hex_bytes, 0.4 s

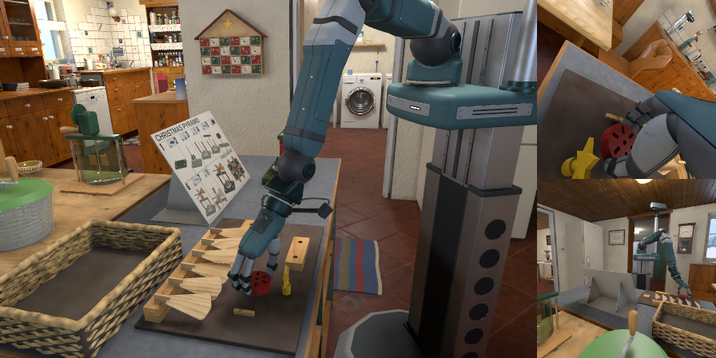R -33 428 611, -7 100 6, -70 -1 -72, 49, tips 15 14 124, 21 78 125, 4 78 125. Base. Camera 479, -1 34 94, 100 3 0

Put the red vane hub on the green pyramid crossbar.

7F77FC786800800800A57800800800800800800800800800800800800
